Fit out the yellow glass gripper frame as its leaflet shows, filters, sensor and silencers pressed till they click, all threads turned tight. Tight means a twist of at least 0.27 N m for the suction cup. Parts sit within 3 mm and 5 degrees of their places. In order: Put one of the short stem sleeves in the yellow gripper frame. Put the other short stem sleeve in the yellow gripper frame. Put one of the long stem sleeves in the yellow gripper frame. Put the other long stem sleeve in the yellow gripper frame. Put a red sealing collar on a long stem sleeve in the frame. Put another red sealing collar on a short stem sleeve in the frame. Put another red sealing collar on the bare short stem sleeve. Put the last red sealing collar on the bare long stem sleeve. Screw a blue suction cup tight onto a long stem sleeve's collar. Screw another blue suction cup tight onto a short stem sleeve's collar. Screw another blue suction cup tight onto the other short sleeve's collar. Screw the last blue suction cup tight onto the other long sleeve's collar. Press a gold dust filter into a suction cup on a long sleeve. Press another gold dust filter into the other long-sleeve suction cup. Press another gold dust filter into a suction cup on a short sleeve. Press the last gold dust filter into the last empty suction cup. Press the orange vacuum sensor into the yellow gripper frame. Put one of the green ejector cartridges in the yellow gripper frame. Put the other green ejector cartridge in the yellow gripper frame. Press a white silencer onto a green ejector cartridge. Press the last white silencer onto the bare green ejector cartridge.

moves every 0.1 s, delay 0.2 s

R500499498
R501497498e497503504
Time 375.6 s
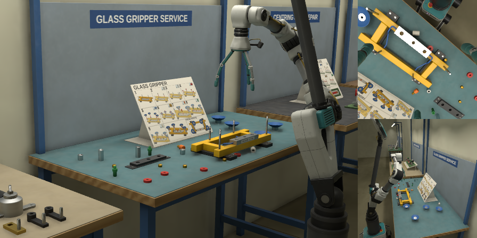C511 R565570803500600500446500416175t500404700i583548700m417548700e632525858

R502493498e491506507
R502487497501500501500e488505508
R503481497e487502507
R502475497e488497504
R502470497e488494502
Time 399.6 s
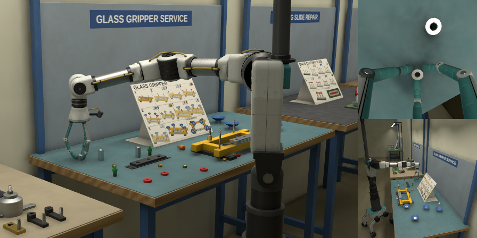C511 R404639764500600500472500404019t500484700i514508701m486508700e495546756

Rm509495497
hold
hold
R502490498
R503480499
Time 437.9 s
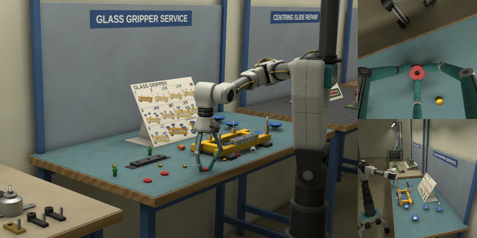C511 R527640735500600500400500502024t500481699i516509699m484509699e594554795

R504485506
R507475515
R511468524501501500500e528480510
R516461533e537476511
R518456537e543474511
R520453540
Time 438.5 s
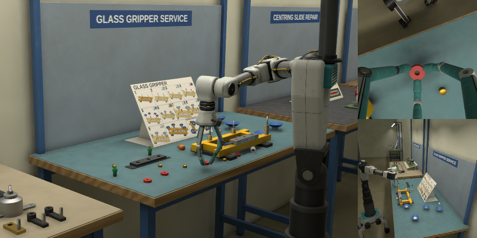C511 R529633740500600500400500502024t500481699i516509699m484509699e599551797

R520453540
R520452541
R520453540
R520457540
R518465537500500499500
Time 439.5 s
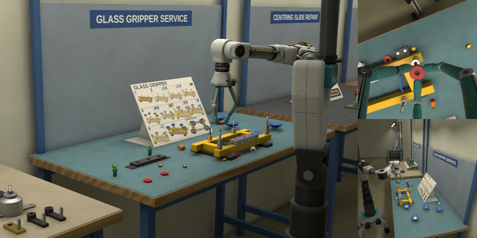C511 R544603772500600500400500503024t500481699i516509699m484509699e631538800

hold
hold
R500504498
R499509498
R499512498
R500512499
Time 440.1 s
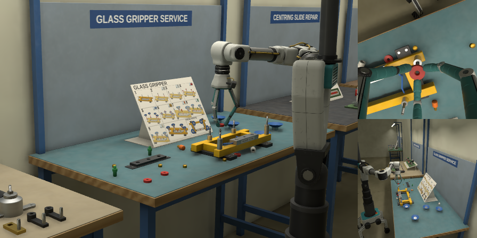C511 R545605772500600500400500503024t500481699i516509699m484509699e631539800

R500515499
R501520499
R501523498
R500521499t500505499i493496498m507497498
R501514498t500502499i498499499m502499499
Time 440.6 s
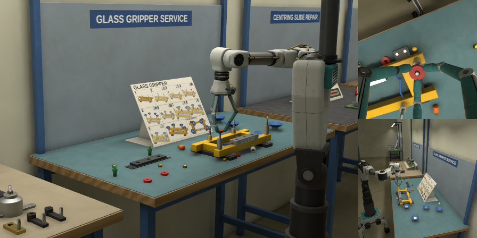C511 R544612772501600500400501503024t500481699i516509699m484509699e631541800

Rt500499500i501500500m499500500
R501501498i501501500m499500500
Rt500498500i502501500m499501500
Rt500497500i502501500m498501500
Rt500496500i503502500m497502500
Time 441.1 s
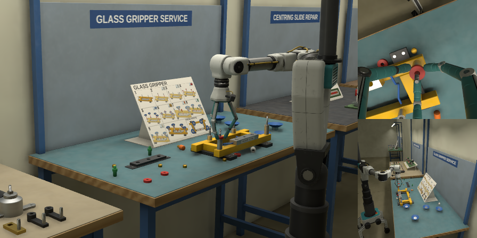C511 R544618772500600500400500503027t500480699i517510699m482510699e631542800

Ri503502500
Rm498501500
hold
hold
hold
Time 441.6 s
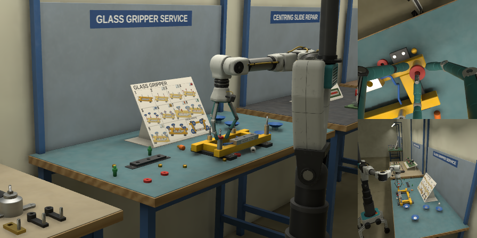C511 R544618772500600500400500503036t500475699i521513699m479512700e631543800

R499489497
R496481494
R485482483500499500500e481493501
R474490471500498500500t500498500i502501500m498501500e466495501
R464500461500498500500e450498499
R460507455500497500500
R458511453500497500500
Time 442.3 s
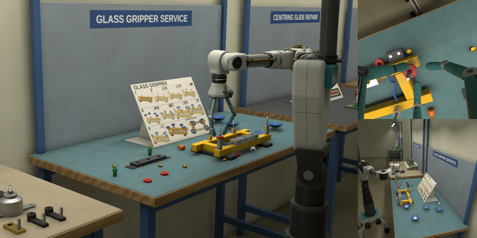C511 R540613768500600500400500502037t500475699i522513700m478513700e625541801

R458513453500497501500
R458513453500497501500
R458513453500496501500
R459513453500496500500e445507480
R458513453500496501500e445506476
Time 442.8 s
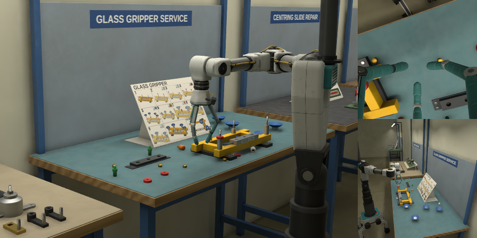C511 R521618749500600500400500498040t500474699i523514700m477513700e598543798

R458513453500496501500
R458514453500496501500
R458513454500496501500
R458513454500496501500
R459513453500496501500e456508463
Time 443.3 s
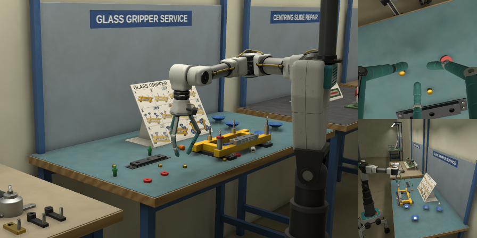C511 R502624730501600500400501492040t500474699i523514700m477513700e573546787

R459513454500497501500
R461512456500497501500
R464511460
R471509467500498501500
R478506475
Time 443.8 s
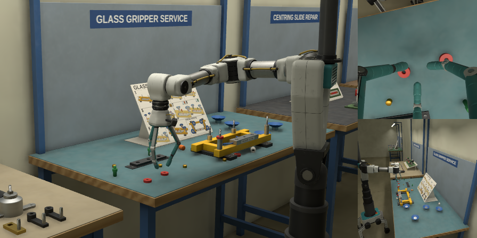C511 R484630710501600500401501487040t500474699i523514700m477513700e552550770

R488503485
hold
hold
hold
R501506497
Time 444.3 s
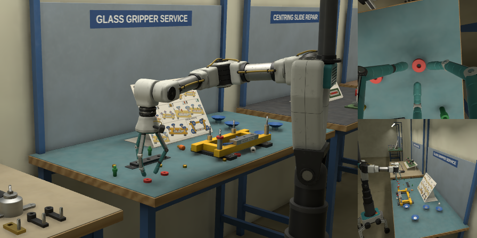C511 R475633701500600500401500485040t500474699i523514700m477513700e544552760

R500512495
R500517495
R500517496499500501500e499506498
R501512497e501505500
hold
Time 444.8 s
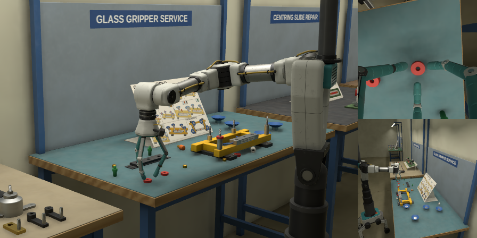C511 R474637700500600500401500485040t500474699i523514700m477513700e544554759

R501501498500500500500
Rt500502500i498498500m503499500
Rt500504500i496497500m504498500
Ri496497500
Rt500504500i496498500m504497500
